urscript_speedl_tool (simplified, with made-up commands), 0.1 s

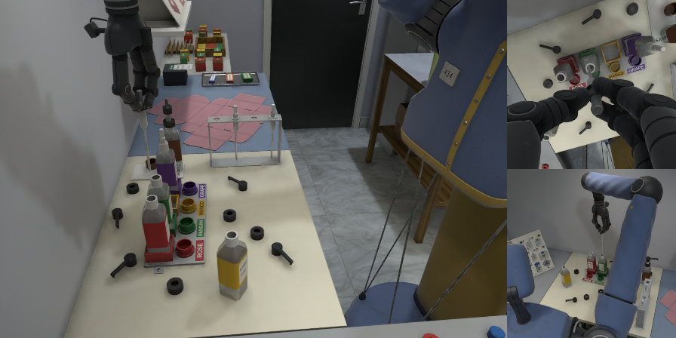R -243 330 764, 0 100 3, 28 -3 96, 1, tips 0 -13 176, 15 10 178, -15 11 178. Base. Camera 710, 0 55 83, 100 0 0

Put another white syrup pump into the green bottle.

speedl(in_tool([-0.031, -0.011, 0.112, -0.08, 0.01, -0.01]), a=5)
rq_move(255)
set_thumb([0.000, 0.000, 0.000])
set_index([0.000, 0.000, 0.000])
set_middle([0.000, 0.000, 0.000])
set_base([0.000, 0.000, 0.00])
